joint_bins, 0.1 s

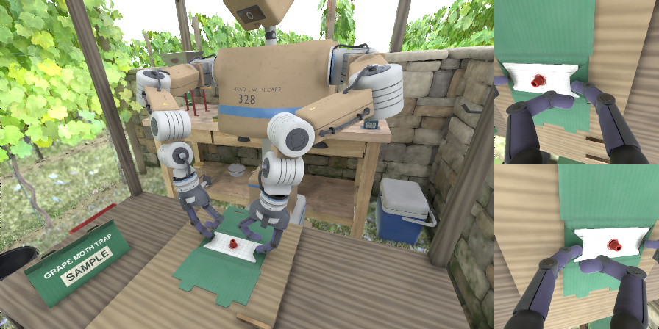R joints 89 2 -113 62 -56 15 66, 458 -51 36, 1 24 -97, 2 97 24, 0, tips 0 1 146, 0 11 108. L joints 86 11 -104 67 -63 8 56, 460 100 35, 1 -24 -97, 2 97 -24, 0, tips 0 -1 145, 0 -11 108. Torso joints 545. Base. Camera 849 259 469, -82 -37 -43, -39 92 -6

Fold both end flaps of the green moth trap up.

129 132 129 132 128 127 128 0 128 128 128 128 128 128 130 139 124 153 138 109 138 0 128 128 128 128 128 128 127 128 128 128
